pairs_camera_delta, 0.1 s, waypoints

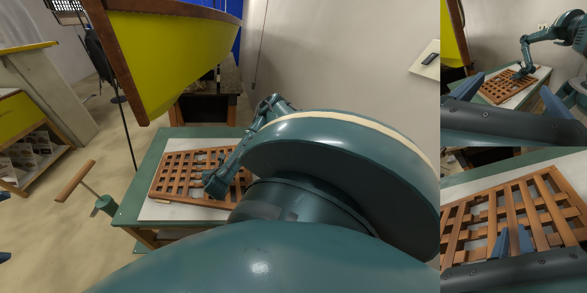R -13 108 660, 0 -9 100, 100 0 0, 19. L -391 139 256, 78 -38 50, 60 68 -42, 110. Base. Head -53 43. Camera 572, 0 -73 -69

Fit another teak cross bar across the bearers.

R: position x=+0 y=+1 z=+1 rotation rx=-0.1 ry=+0.0 rz=+0.0 grip=+11 | L: position x=+0 y=+0 z=+0 | base forward=+0 left=+0 turn_left=+0.0 | head pan=+0.4 tilt=+0.0
